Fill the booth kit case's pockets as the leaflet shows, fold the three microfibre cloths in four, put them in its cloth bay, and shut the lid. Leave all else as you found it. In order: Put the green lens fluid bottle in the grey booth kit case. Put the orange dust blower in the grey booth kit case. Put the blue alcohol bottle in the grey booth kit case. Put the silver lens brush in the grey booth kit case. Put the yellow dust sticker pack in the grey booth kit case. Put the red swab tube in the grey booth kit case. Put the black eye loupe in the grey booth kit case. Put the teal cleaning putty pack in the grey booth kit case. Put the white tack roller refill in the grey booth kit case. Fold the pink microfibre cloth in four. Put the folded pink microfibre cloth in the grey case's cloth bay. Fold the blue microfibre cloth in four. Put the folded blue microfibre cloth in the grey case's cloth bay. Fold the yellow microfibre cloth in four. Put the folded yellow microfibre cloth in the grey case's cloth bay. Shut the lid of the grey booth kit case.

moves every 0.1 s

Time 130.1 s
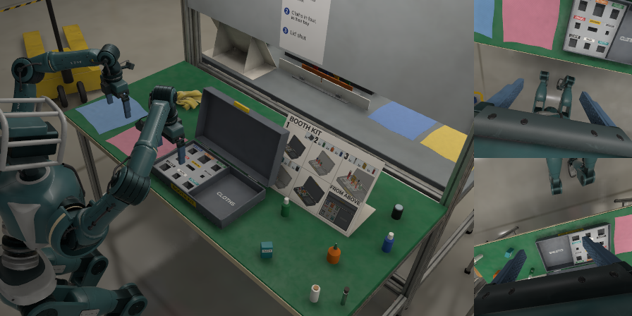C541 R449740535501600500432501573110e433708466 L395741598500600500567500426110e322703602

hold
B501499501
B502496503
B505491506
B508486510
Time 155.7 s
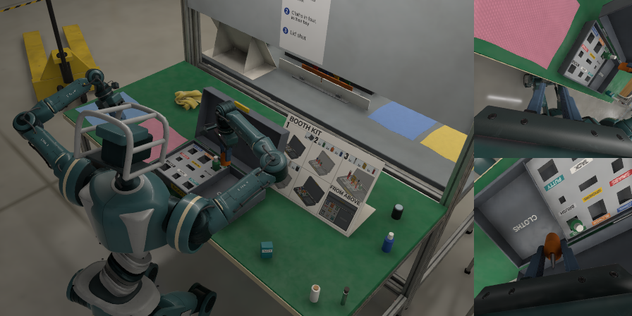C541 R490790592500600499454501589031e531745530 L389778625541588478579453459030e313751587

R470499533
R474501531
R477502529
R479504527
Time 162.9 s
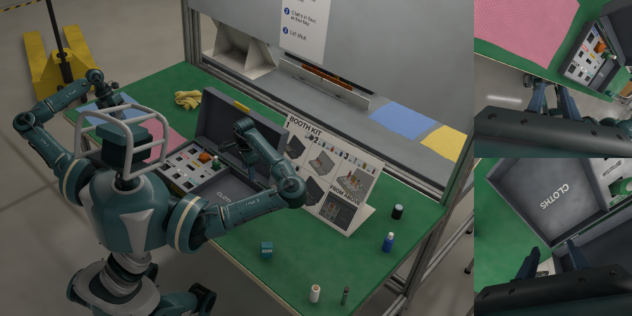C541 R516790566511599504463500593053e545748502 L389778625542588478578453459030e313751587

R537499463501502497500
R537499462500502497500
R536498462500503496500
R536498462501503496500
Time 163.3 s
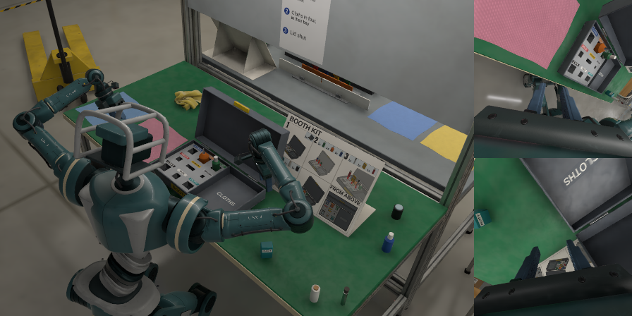C541 R531789550516599505467501594053e548753482 L389777625542588478578453459030e313751587

R537499463501503497500
R537499462501503497500
R537499462501503497500
R536498462501503496500
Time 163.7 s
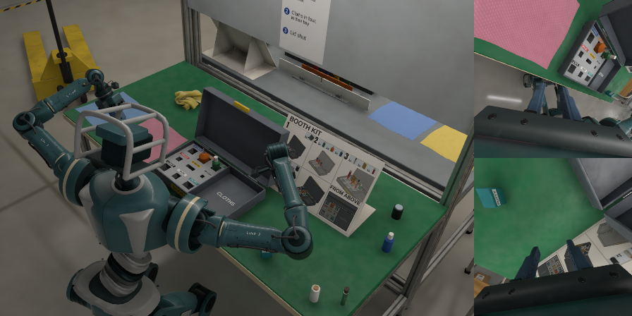C541 R547789535520598507470500596053e546761464 L389777624542588478578453459030e313751587

R537498463500503496500
R537499465500503496500
R538501469501503497500
R539502475501503496500
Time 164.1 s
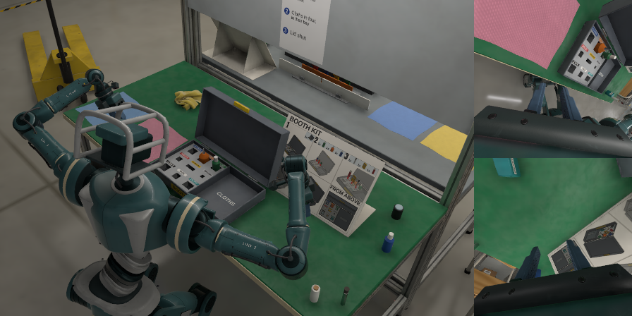C541 R561789522524597507474500597053e542767451 L389777624542588478578453459030e313751587

R541503481500503496500
R542504486500503496500
R543504489501503496500
R543504490501502496500
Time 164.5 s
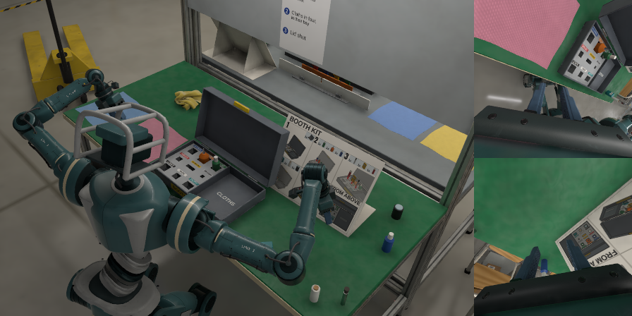C541 R580790515530595507478500598053e540769447 L389777624542588478578453459030e313751587

R543505491501502496500
R543505491500503496500
R543505492500503496500
R543504492501502496500
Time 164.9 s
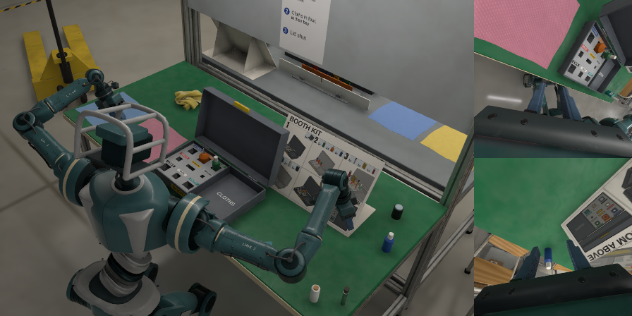C541 R598792511534594506482501598053e541768449 L389777625542588478578453459030e313751587

R543505492501502496503
R543505492501502496500
R543505492501503496500
R540504493501502496500
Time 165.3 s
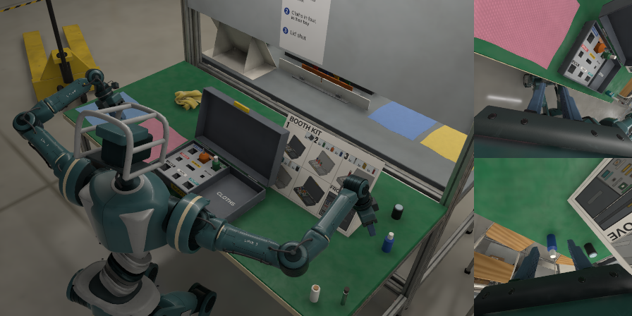C541 R614794507538592506485500599056e543767453 L389777625542588478578453459030e313751587

R535505494501502496500
R528506497
R521507500500501498500e504494511 Le501500500
R514507502
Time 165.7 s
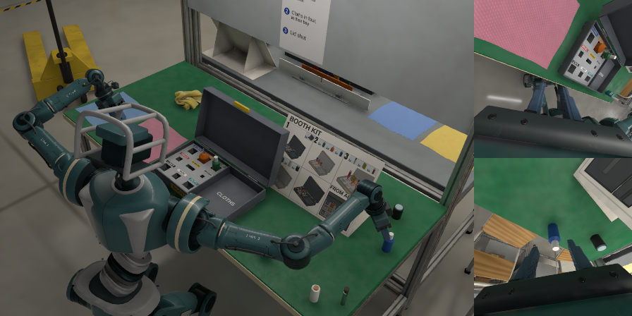C541 R627797505541591505487501599056e545765459 L389778625541588478578453459030e313751587

R509505502
R505506501
R503504501
hold
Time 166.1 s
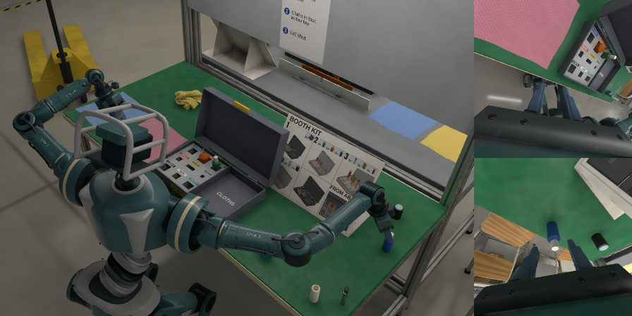C541 R629799506542591505487500599056e546764461 L389777625541588478578453459030e313751587

R501500501
hold
R500500500
hold
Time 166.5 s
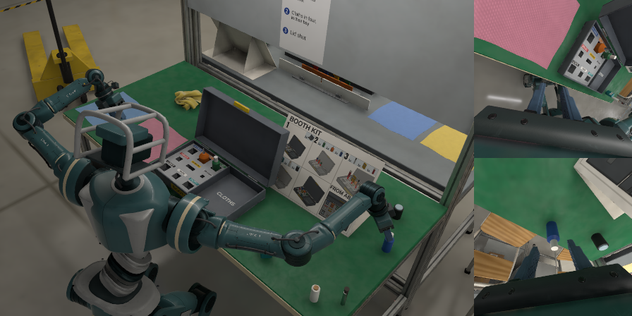C541 R629799506542591505487500599056e546764461 L389778625541588478578453459030e313751587

R501501500
R502503500
R503507501
R505509501
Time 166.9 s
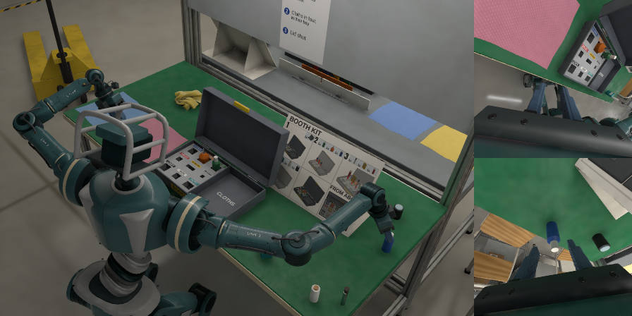C541 R630801506542591505487500599056e546764461 L389777624541588478578453459030e313751587

R506512502
R507513502
R507513501
R507513501501500500497
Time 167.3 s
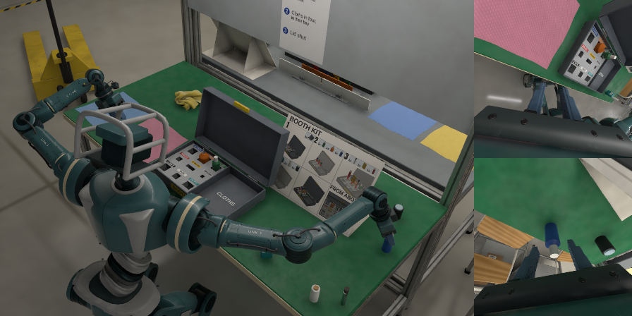C541 R633806507542591505487500599056e547764464 L389777625541588478578453459030e313751587

R506512501500500500496
R504511501500500500500
R503510501500500500497
R503510500
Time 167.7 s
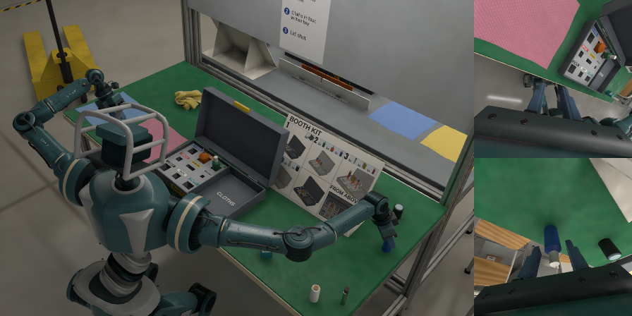C541 R635811507542591505487500599049e547765466 L389777624541588478578453459030e313751587

R503509500500500500497
R502508500
R501506500
R501503501
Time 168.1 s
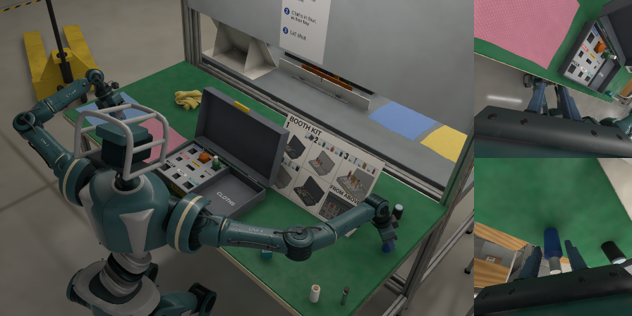C541 R636814507542591505487500599046e547765467 L389777625541588478578453459030e313751587

hold
hold
hold
R500500500500500500496
hold
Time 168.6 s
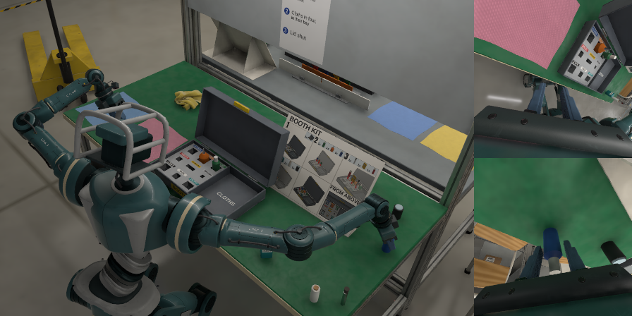C541 R636814507542591505487500599042e547765467 L389777625541588478578453459030e313751587

R500500500500500500496
hold
R500500500500500500496
hold
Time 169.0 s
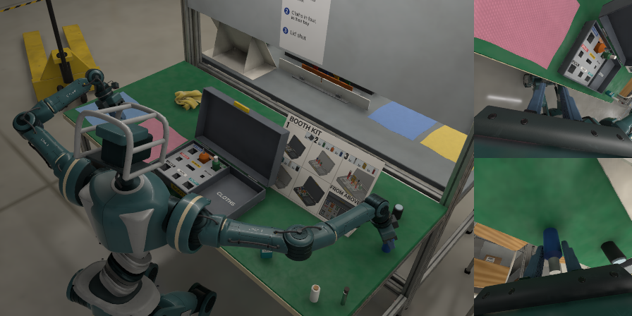C541 R636814507542591505487500599034e547765467 L389777625541588478578453459030e313751587

R500500500500500500496
hold
R500500500500500500496
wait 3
R500498500
R499496500
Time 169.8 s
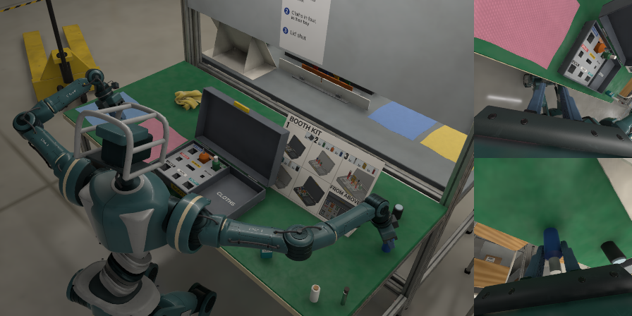C541 R636814507542591505487500599031e547765467 L389777625541588478578453459030e313751587

R498492500
R497488499
R494484499
R489483498
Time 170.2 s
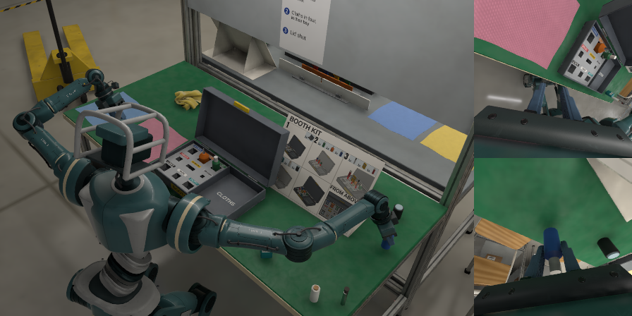C541 R634808507542591506487500599031e547765465 L389777625541588478578453459030e313751587

R482482497
R475482495
R468483494
R465484494
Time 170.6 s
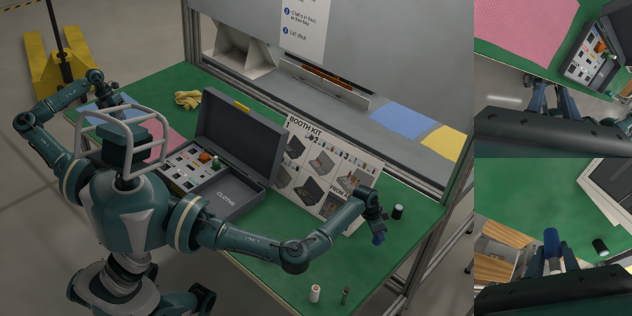C541 R622801505542591506487500599031e544766456 L389777624541588478578453459030e313751587

R463483494
R463483494
R462485497
R462487501500499501500
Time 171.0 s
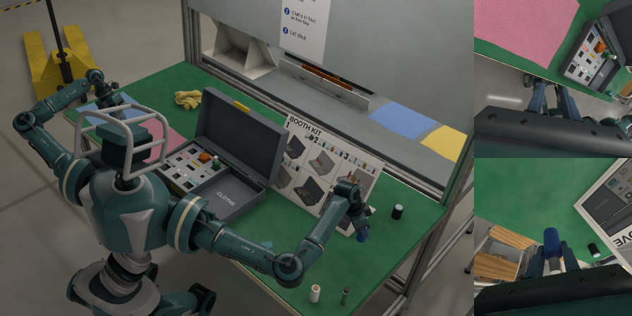C541 R607795503542590506487500599031e539770446 L389777624541588478578453459030e313751587

R461489507500497501500e493509491
R460491513500496501500 Le499497498
R459494518500495500500
R458495521500495500500
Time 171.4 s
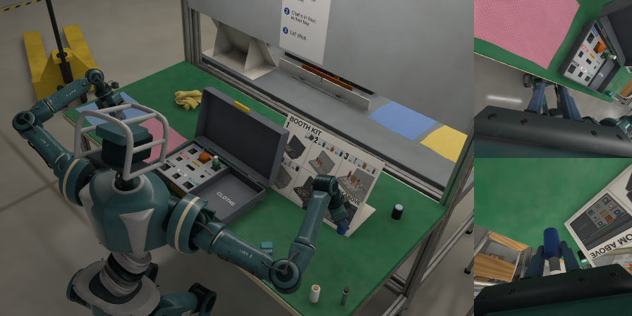C541 R590791508542590508481500598031e537772443 L389777625542588478578453459030e313750587

R458496523500495501500
R458496524499495501500
R458496524499494501500
R458495523500494501500
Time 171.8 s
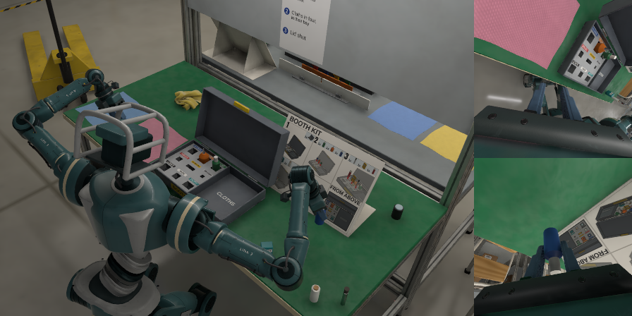C541 R573789518541590511474501596031e538771444 L389778625541588478578453459030e313751587

R458495523500494501500
R458496523500495501500
R459497525500495501500
R460496527500495501500
